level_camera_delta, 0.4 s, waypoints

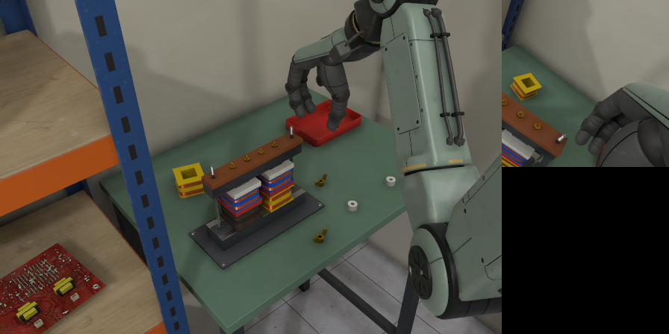R 89 436 704, 0 100 0, -61 0 79, 45, tips 20 24 148, 31 88 150, 8 88 150, -13 48 79. Base. Camera 1440, -3 61 79, 100 6 0

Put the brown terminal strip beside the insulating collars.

R418496471500500500499t500500500i500500500m500500500 B500500500
